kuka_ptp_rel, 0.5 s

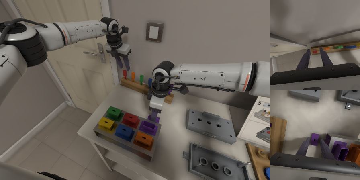R joints 97 4 -111 78 -78 72 -16, 470 18 35, -1 0 -100, -100 7 1, 46. L joints 100 28 -108 52 -78 66 -170, 701 253 137, 33 -8 -94, -22 -98 0, 41. Torso joints 388. Base. Camera 149 23 502, 70 21 -69, 28 -96 0

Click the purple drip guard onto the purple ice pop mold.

R: PTP_REL {A1 -0.77, A2 -0.29, A3 -0.37, A4 -0.51, A5 -0.47, A6 -0.54, A7 -0.08}
L: PTP_REL {A1 -0.01, A2 -0.07, A3 0.01, A4 -0.12, A5 0.02, A6 0.04, A7 -0.05}
